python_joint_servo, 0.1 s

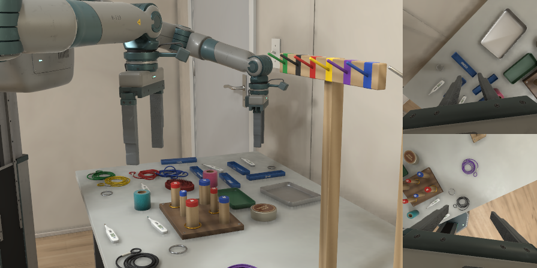R joints 83 51 -88 129 84 -90 78, 468 -232 1061, 0 0 -100, 0 -100 0, 128. L joints 62 62 -78 87 78 -76 25, 588 494 912, 0 -1 -100, 0 -100 1, 49. Torso joints 843. Base. Camera 851 -1173 1317, -26 94 -22, 96 26 -2
right.servo_j([1.446, 0.899, -1.530, 2.256, 1.473, -1.575, 1.356])
right.gripper.move(0.128)
left.servo_j([1.083, 1.084, -1.358, 1.518, 1.360, -1.334, 0.432])
left.gripper.move(0.049)
torso.move(0.843)
base.move(0.000, 0.000, 0.000)

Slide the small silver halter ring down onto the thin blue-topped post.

right.servo_j([1.443, 0.898, -1.531, 2.255, 1.470, -1.574, 1.356])
left.servo_j([1.091, 1.093, -1.356, 1.321, 1.409, -1.304, 0.225])
torso.move(0.844)
